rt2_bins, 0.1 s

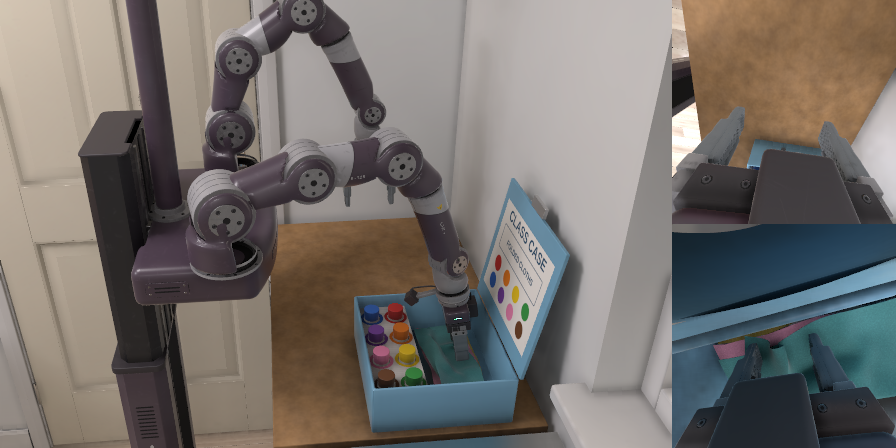R 533 -99 30, 17 -2 -99, -8 -100 1, 60. L 374 211 234, 1 0 -100, 100 0 1, 93. Base. Camera 168 -1273 1009, 7 87 -49, 100 -9 -1

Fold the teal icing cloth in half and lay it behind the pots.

0 128 129 128 128 128 130 83 128 128 128 128 128 128 3 128 128 128
